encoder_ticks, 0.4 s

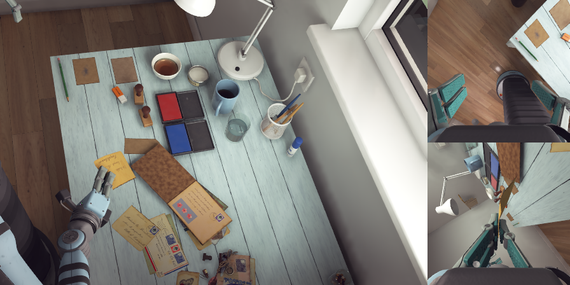R joints -52 65 129 123 20 43, 331 -292 179, 88 30 -38, -47 34 -81, 2. L joints 70 0 45 0 -115 0, 554 212 261, 0 0 -100, 0 -100 0, 120. Torso joints 372. Camera -47 -608 1288, 49 10 -87, 48 -86 17
1461,2788,3521,3443,2272,2540,2,2846,2048,2559,2048,738,2048,120,372

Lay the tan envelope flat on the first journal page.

1546,2700,3601,3800,2542,2218,0,2847,2047,2555,2047,741,2048,120,372
